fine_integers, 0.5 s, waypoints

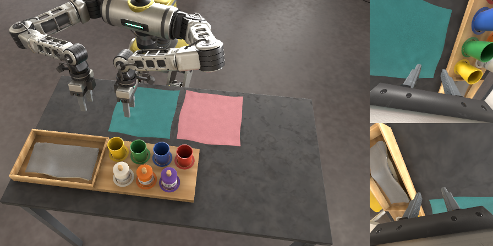R 421 -75 98, 24 5 -97, -95 -20 -24, 50. L 387 91 98, 23 3 -97, 95 20 23, 50. Base. Camera 952 533 1003, -53 -20 -82, -36 93 0
42143,-7542,9844,-22905,18534,-2320,4987,38737,9077,9764,18744,23050,2568,5005,0,0,0

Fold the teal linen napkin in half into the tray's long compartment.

33231,1917,6352,-24538,19473,-181,5587,29539,18508,6203,19526,24479,-99,5605,-26,1,-1
